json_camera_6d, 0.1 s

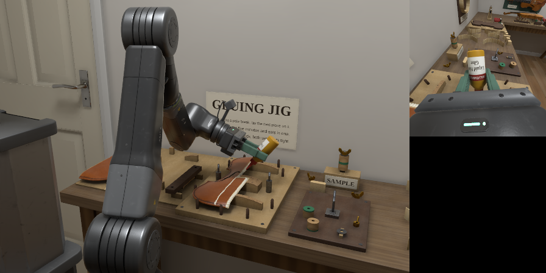R 164 51 1093, 88 45 -15, -24 15 -96, 34. Base. Camera 507, -1 -95 -31
{"arm": {"position": [0.164, 0.051, 1.093], "rotation": [0.411, -0.879, -0.242, -0.240, 0.151, -0.959], "gripper": 0.034}, "base": [0.000, 0.000, 0.000]}

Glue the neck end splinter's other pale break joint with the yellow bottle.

{"arm": {"position": [0.163, 0.057, 1.095], "rotation": [0.413, -0.879, -0.239, -0.238, 0.149, -0.960], "gripper": 0.029}, "base": [0.000, 0.000, 0.000]}
